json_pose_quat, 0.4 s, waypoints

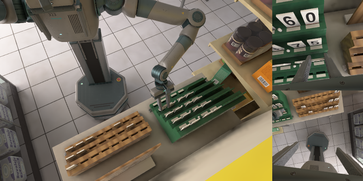R 360 53 642, 0 0 -100, 0 -100 0, 128. L 531 473 148, 41 15 -90, 35 -94 0, 43. Base. Camera 867 236 1150, -42 7 -90, 14 99 1
{"right": {"position": [0.360, 0.053, 0.642], "rotation": [0.000, 1.000, 0.000, -0.002], "gripper": 0.128}, "left": {"position": [0.531, 0.473, 0.148], "rotation": [0.039, -0.959, -0.172, -0.220], "gripper": 0.043}, "base": [0.000, 0.000, 0.000]}

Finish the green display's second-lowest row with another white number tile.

{"right": {"position": [0.358, 0.053, 0.643], "rotation": [0.000, 1.000, 0.000, -0.001]}, "left": {"position": [0.531, 0.474, 0.140], "rotation": [0.040, -0.959, -0.172, -0.221], "gripper": 0.033}}
